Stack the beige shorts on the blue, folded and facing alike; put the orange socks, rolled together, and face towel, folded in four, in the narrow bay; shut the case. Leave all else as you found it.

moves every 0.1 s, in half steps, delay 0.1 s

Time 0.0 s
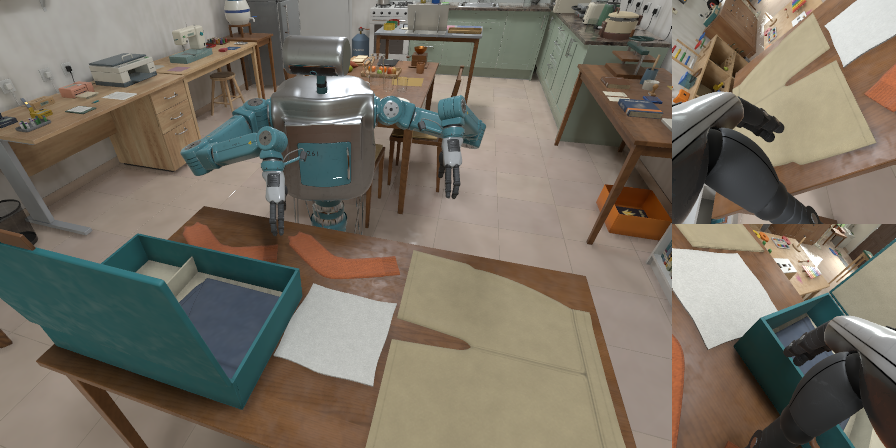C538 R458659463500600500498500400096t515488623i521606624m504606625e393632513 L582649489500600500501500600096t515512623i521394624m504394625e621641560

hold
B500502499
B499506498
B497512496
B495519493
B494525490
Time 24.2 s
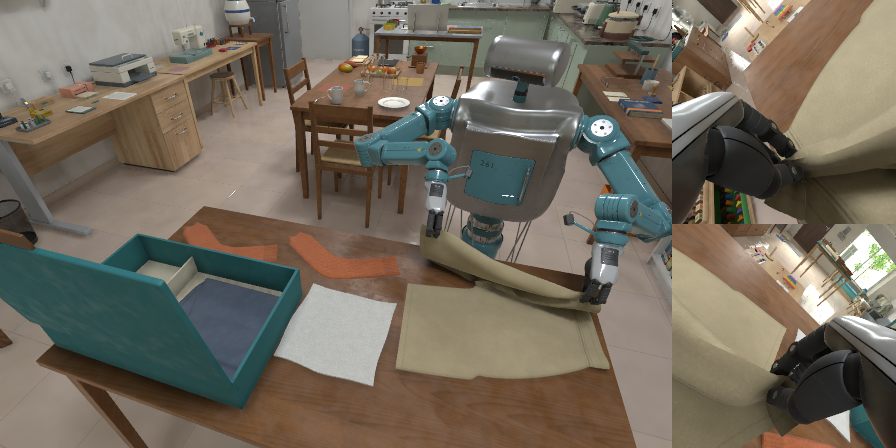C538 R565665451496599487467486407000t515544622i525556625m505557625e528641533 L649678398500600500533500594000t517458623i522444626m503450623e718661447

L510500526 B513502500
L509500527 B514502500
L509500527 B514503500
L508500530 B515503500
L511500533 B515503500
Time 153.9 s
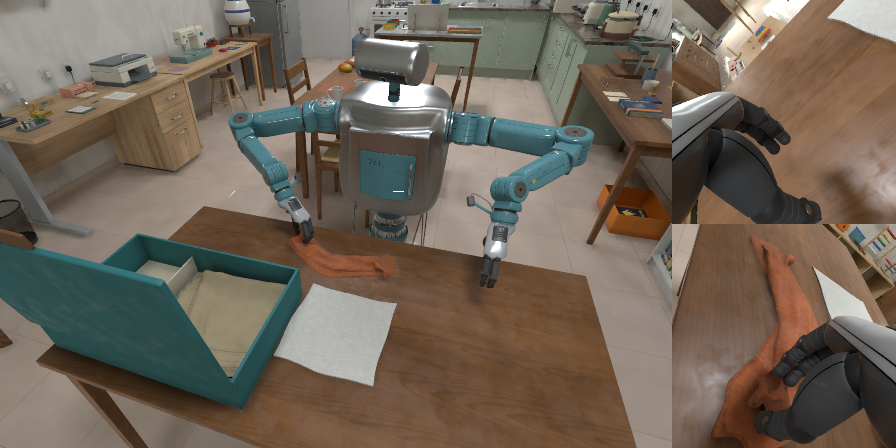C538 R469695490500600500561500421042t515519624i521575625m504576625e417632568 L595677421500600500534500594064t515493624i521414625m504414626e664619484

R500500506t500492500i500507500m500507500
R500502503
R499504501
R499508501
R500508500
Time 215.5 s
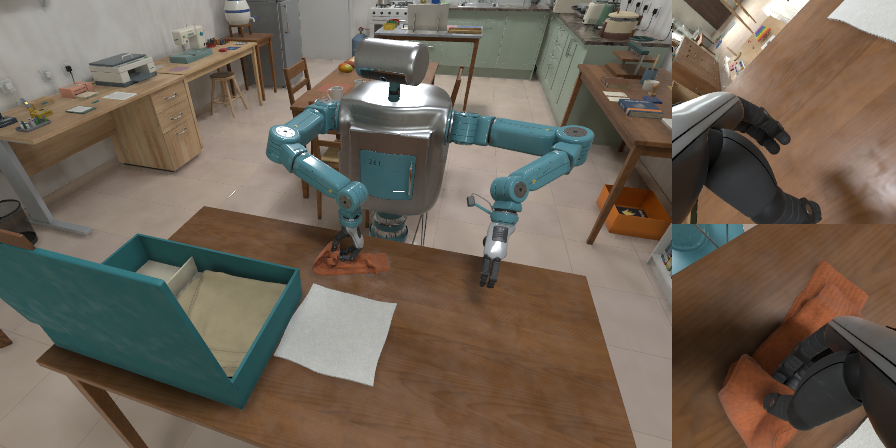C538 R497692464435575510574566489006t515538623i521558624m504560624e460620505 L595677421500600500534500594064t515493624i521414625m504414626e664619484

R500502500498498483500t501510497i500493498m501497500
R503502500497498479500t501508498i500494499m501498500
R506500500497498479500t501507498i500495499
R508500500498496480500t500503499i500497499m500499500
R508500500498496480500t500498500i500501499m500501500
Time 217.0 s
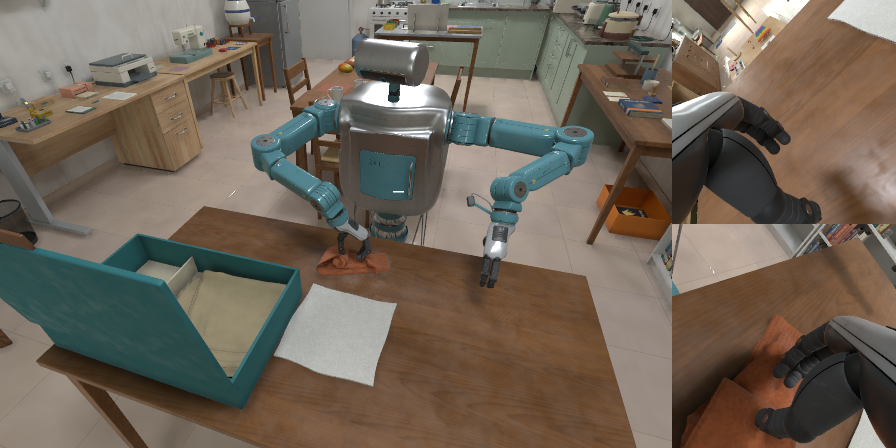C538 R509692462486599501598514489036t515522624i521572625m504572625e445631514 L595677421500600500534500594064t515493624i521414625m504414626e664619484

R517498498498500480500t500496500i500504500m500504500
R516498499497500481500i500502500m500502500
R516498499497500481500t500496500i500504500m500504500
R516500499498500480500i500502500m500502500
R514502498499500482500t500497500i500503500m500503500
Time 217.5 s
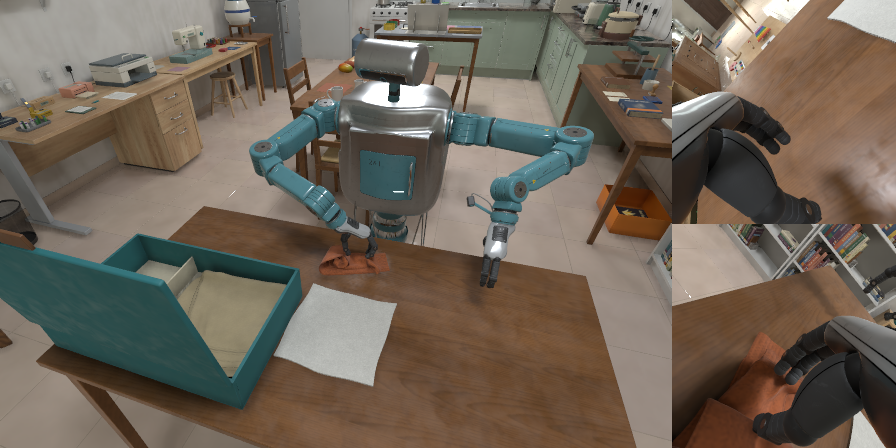C538 R514692462504600499599496489046t515517624i521577625m504577625e443637516 L595677421500600500534500594064t515493624i521414625m504414626e664619484

R513500496499500484500m500502500
R511502498498500486500t500498500i500502500m500502500
R511502501499500487500
R506502500499500493500m500501500
hold
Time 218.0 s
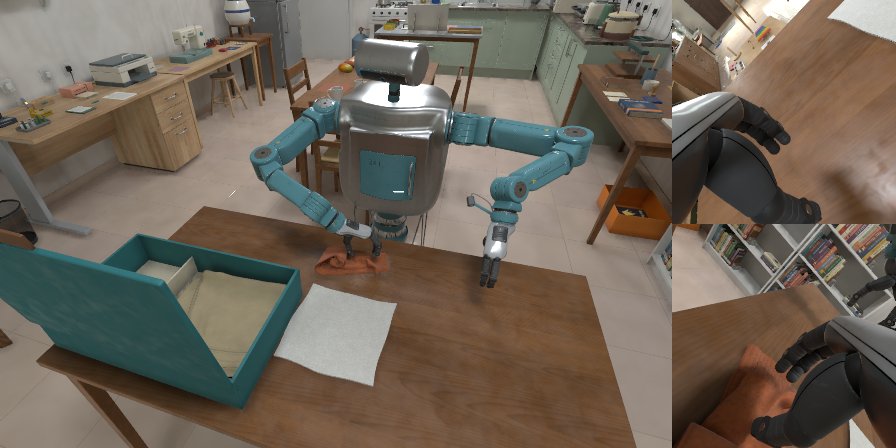C538 R518692461517599498598483489051t515514624i521580625m504580625e443642518 L595677421500600500534500594064t515493624i521414625m504414626e664619484

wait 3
R501498501
R506490500500500494500t500499500i500502500m500501500e499494501
R507480499500500492500t500498500m500502500
R504474499499500490500
R503472500498500491500t500498500i500502500m500502500
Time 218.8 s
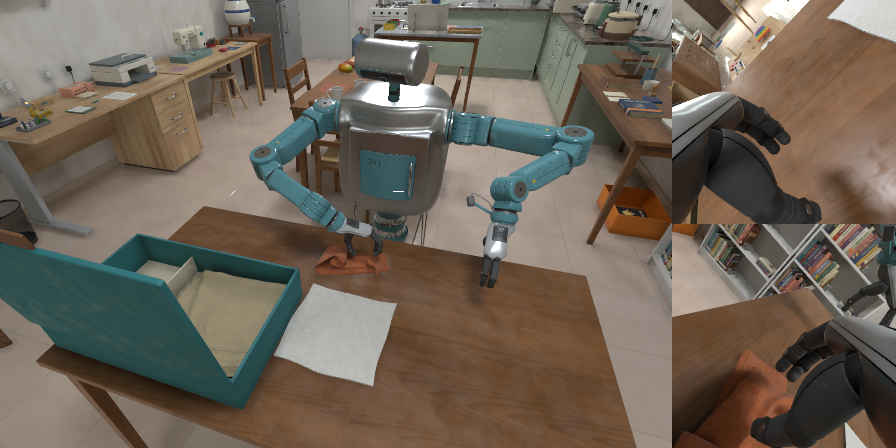C538 R519690461520598498597479489053t515513624i522581625m504581625e443642518 L595677421500600500534500594064t515493624i521414625m504414626e664619484

R500472500499500490500
R499472499499500490500t500498500i500502500m500502500
R489472499499502487500
R477472502498502480500t500498500i500502500
R459472505498502477500m500501500
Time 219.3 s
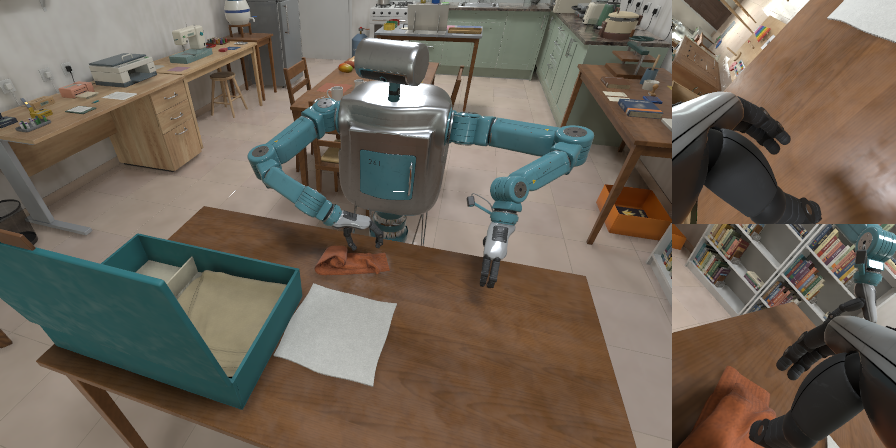C538 R519682461530595496595470489058t515511624i522583625m504584625e441642521 L595677421500600500534500594064t515493624i521414625m504414626e664619484

R446474509498500477500t500498500i500502500m500502500
R434474508498500477500e470510541
R432476508498502480500m500501500
R453484505499502487500
hold
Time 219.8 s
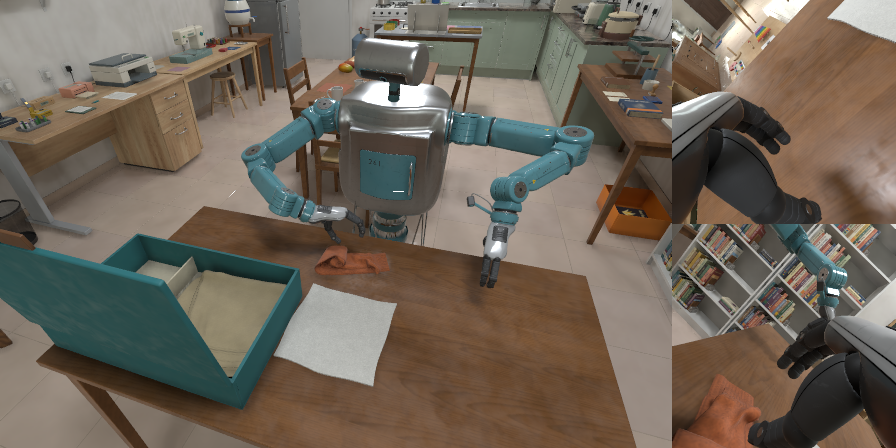C538 R505675463548588494587452488062t515509624i522585625m504586625e433646531 L595677421500600500534500594064t515493624i521414625m504414626e664619484

hold
R501500499
hold
R494504500i499499500m500499500
R487512501500500503500
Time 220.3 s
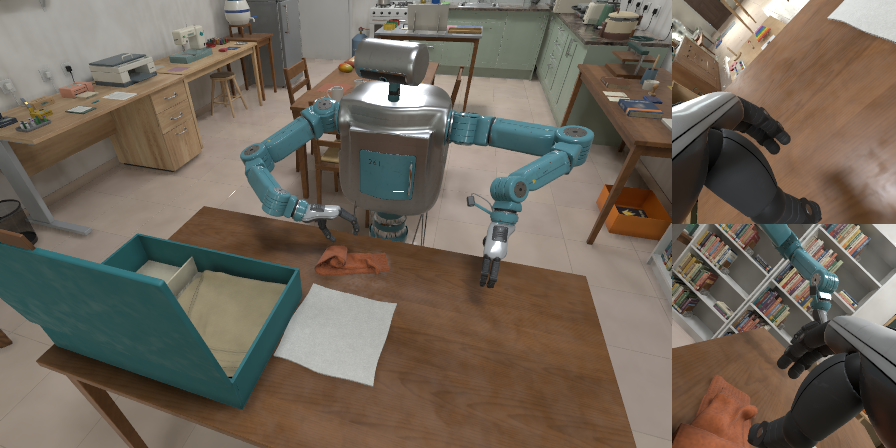C538 R503674463550587494586450488062t515508624i522585625m504586625e433646532 L595677421500600500534500594064t515493624i521414625m504414626e664619484

R482518501t500501500i500499500
R482520501500498503500m500499500
R484522501500498503500t501503500i500498500
R489522499500500506500t501507500i500495500m500498500
R494522500t500501500i500499500m500499500
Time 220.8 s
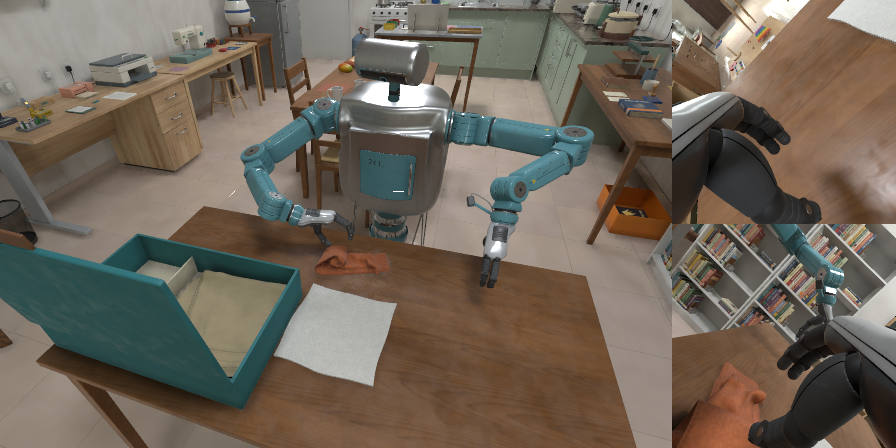C538 R499679463548588494587452489059t515510624i521584625m504584625e433647533 L595677421500600500534500594064t515493624i521414625m504414626e664619484

R497522500
R500524500
R500524500
R501524499t500499500
R501526499
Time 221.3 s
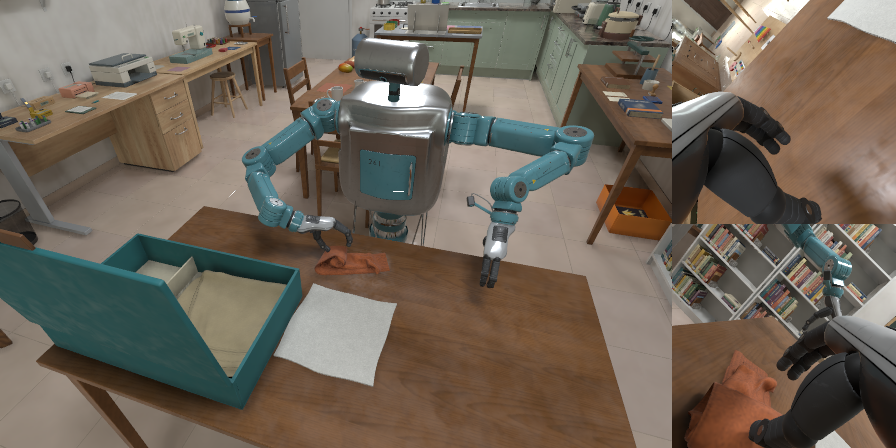C538 R498685463546588494588453489058t515511624i521583625m504583625e433650533 L595677421500600500534500594064t515493624i521414625m504414626e664619484

R501526499
R501526501
R501520501e501502499
hold
hold
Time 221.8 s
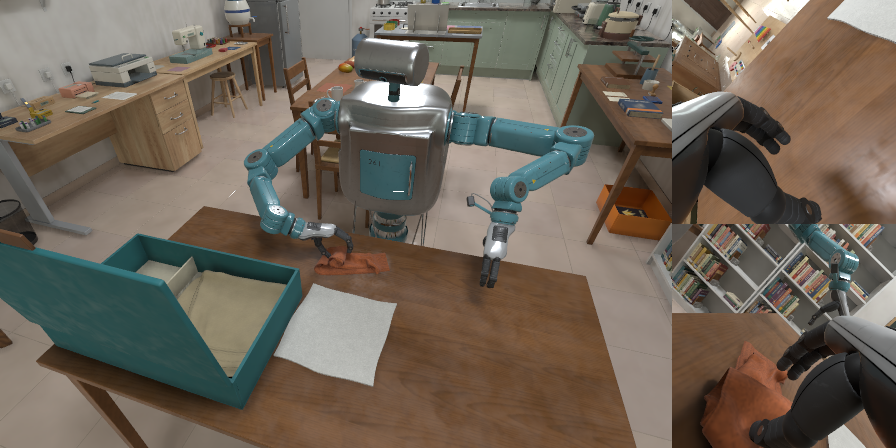C538 R498691463546588494588453489058t515511624i521583625m504583625e435652533 L595677421500600500534500594064t515493624i521414625m504414626e664619484

R500502500
hold
Rt500503500i500497500m500497500
R503504500m500499500
R503506500t501508500i500495500m500497500
R503506500t500504500m500496500
R503506500t500502500m500498500
R504506499t500507499i500494499m500496499
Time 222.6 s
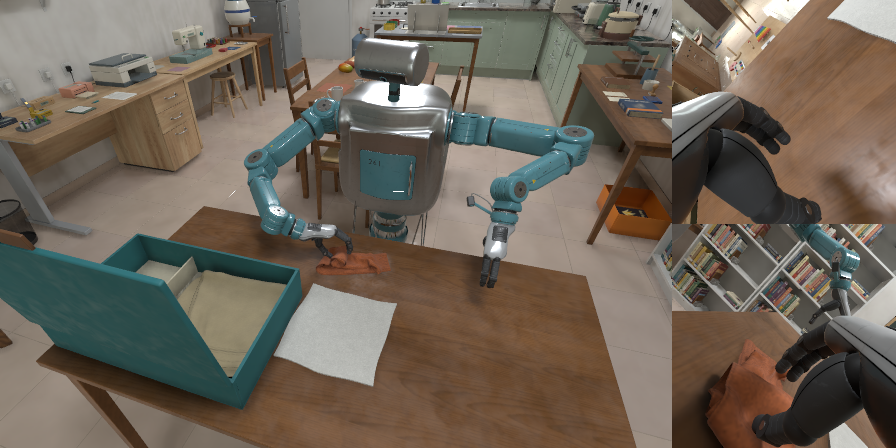C538 R499692463546588494588453489048t515517624i521578625m504580625e435652533 L595677421500600500534500594064t515493624i521414625m504414626e664619484

R504506499t500503500i500496500m500496500
R503506500t500503500i500496500m500495500
R501506499t500502501i500497501m500494501
Ri500496500m500495500
R503506500t500502500i500496500m500495500
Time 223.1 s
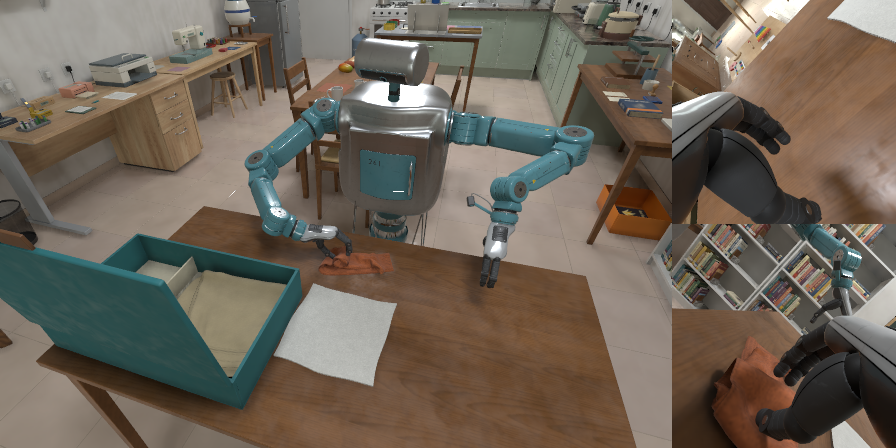C538 R499693463546588494588453489036t515522624i521573625m504574625e435653532 L595677421500600500534500594064t515493624i521414625m504414626e664619484

Rt500503500i500495500m500494500
R503506500t500503500m500495500
Rt500503500i500496500m500495499
Rt500503500i500495500m500494499
Ri500495500m500495500
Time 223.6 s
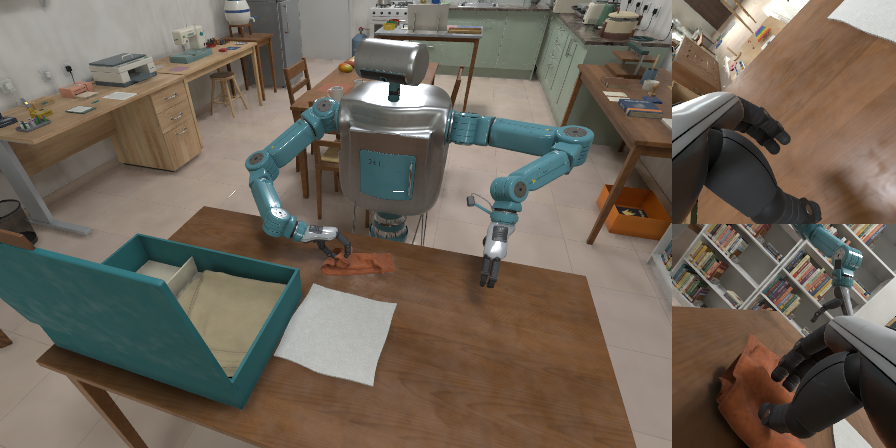C538 R500694463546589494588453489023t515528624i521566625m504566625e436653532 L595677421500600500534500594064t515493624i521414625m504414626e664619484

Rt500502500i500496500
Rt500502500
Rt500500501i500499500
Rt500504499i500496499m500497499
Rt501510497i500491497m500495498
Rt501514496i499489497m500494498
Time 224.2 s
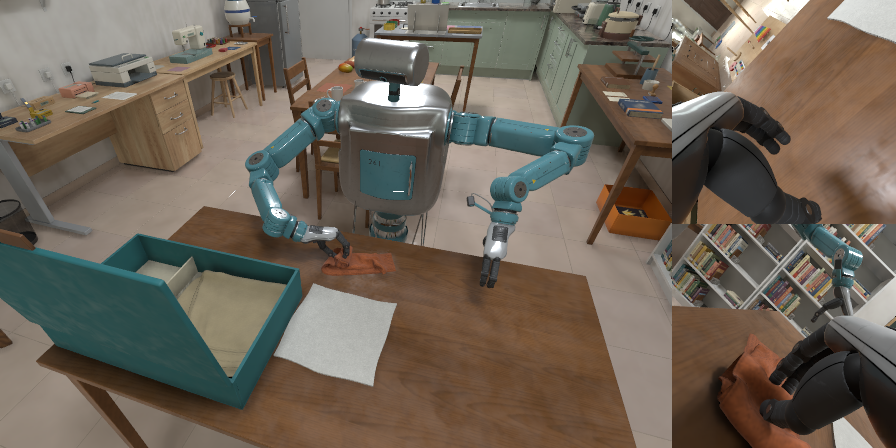C538 R500694463546588494588453489015t515531624i521561625m504561625e436654532 L595677421500600500534500594064t515493624i521414625m504414626e664619484

hold
R501502499t501509497m500496499
Rt501509497i500493497m500496499
R500502500t501510497i500492497m500496499
hold
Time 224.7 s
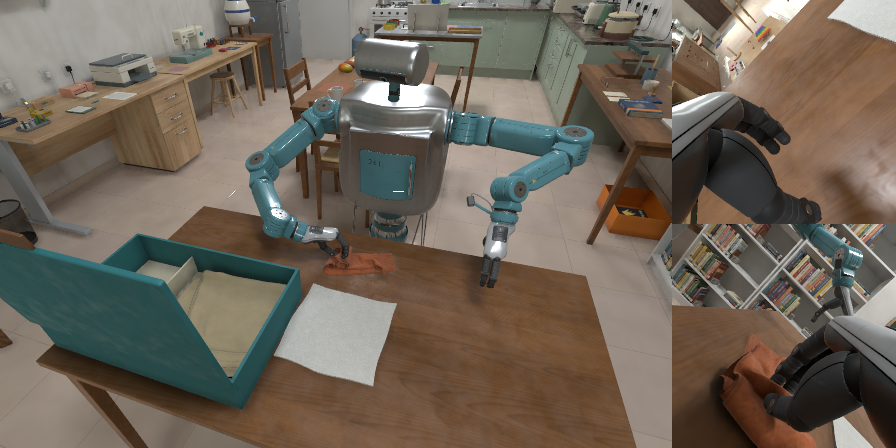C538 R500694463546588494588453489004t515537623i521556624m504556625e436654532 L595677421500600500534500594064t515493624i521414625m504414626e664619484

Rm500496499
R500502500501500499500t501511496m500495498
Ri499491497
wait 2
R503488500501500516500i500491497
R503474500504500531500
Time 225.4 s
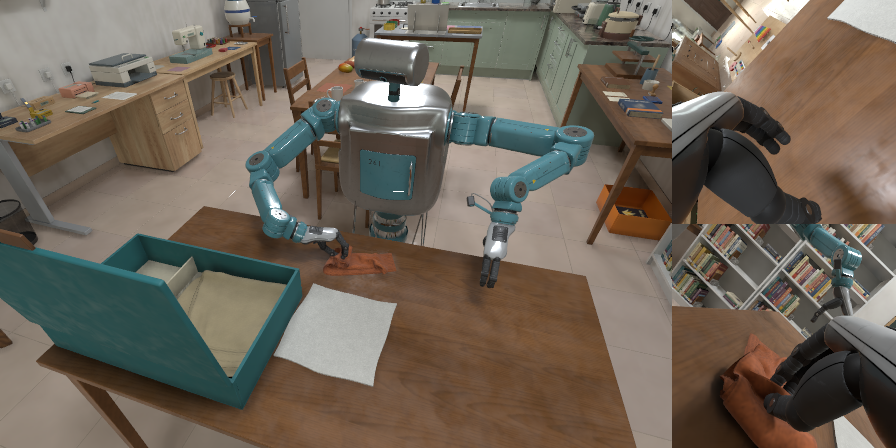C538 R500694463546589494588454488004t515537623i520556625m504556625e436654532 L595677421500600500534500594064t515493624i521414625m504414626e664619484

R503468500504500537500
R503472500504500537500
R503476500504500540500t501512496
R504480499504500540500e509442468
R506486500504500537500e514446468
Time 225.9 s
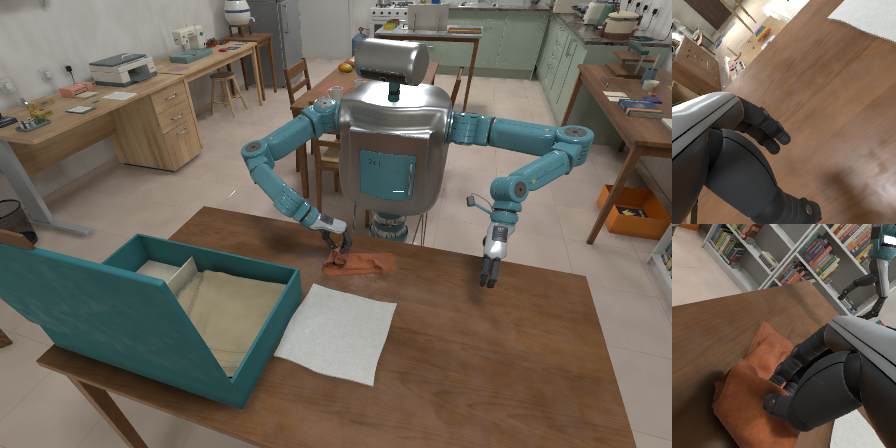C538 R499688463513599498598487487003t515537623i521555625m504555624e435641527 L595677421500600500534500594064t515493624i521414625m504414626e664619484

R506492500504498537500e520454468
R506494500504498537500e526458466
R507494499502498536500m501495499
R506496497504498534500
R506498500505498536500
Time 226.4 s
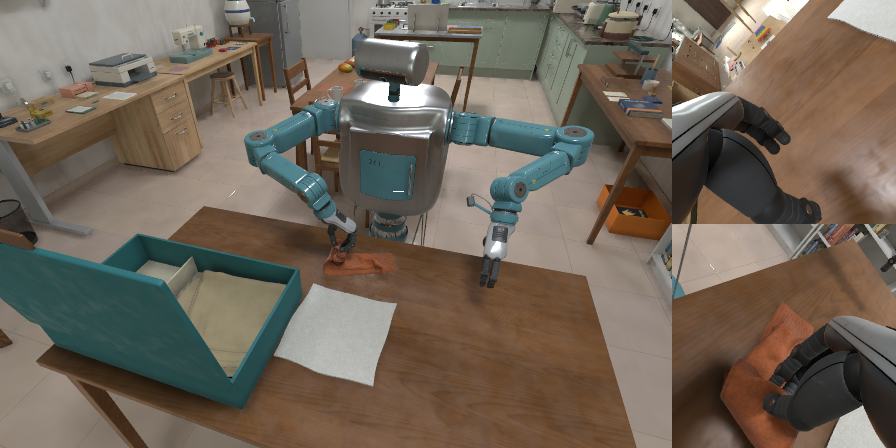C538 R499686463481598501597519489003t515537623i521555625m504555625e440629518 L595677421500600500534500594064t515493624i521414625m504414626e664619484

R506498500504498537500t501513496i499491497m500496498
R507498499504498537500
R504500499504498537500m500496498
R506502500502498536500m500495498
R506502500501498534500t501514495e551472473
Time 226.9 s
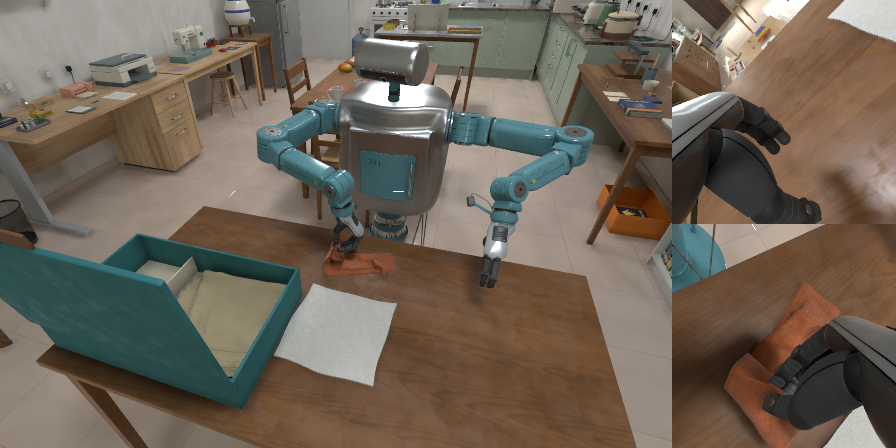C538 R499685463450586505586550492003t515537624i520554625m504554625e451622509 L595677421500600500534500594064t515493624i521414625m504414626e664619484

R507506499501498531500
R507510499501500528500
R507514499503500527500i500491496
R510514499501498528500
R511514501502498526500i500491497
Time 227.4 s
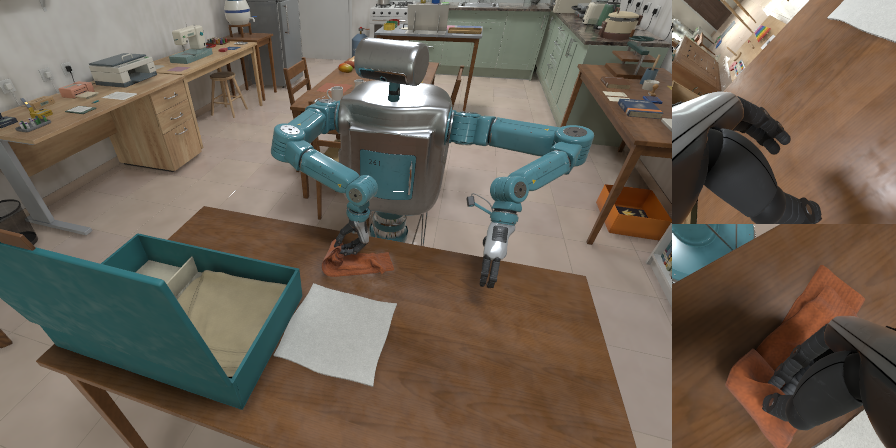C538 R500687463428570506569572494002t515536624i521554625m504553625e464618503 L595677421500600500534500594064t515493624i521414625m504414626e664619484

R510514499501498510500
R507514499500498492500
R507514499499500482500t501515495
R510514499498500480500
R507510499
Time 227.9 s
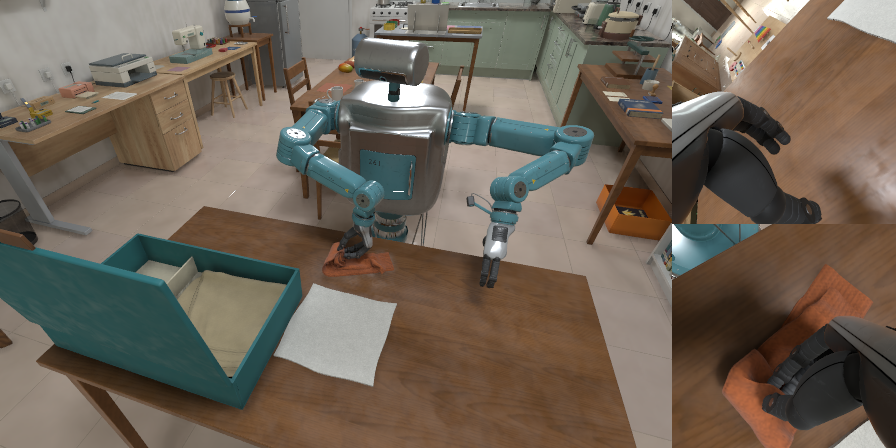C538 R503691463428569506569572494002t516536624i521553625m504553625e468620501 L595677421500600500534500594064t515493624i521414625m504414626e664619484

Ri499491496m500495498
hold
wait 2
R508502500500500494500
R516502499500498492500
R518504499500498492500
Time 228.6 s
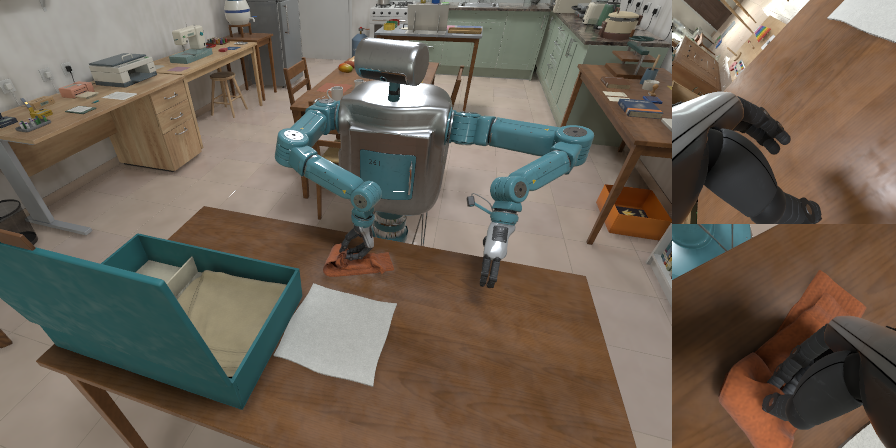C538 R505692463432573505573568494002t515537624i521554625m504553625e466622502 L595677421500600500534500594064t515493624i521414625m504414626e664619484

R516504499500498492500
R510502499
R503500500500500497500
hold
hold
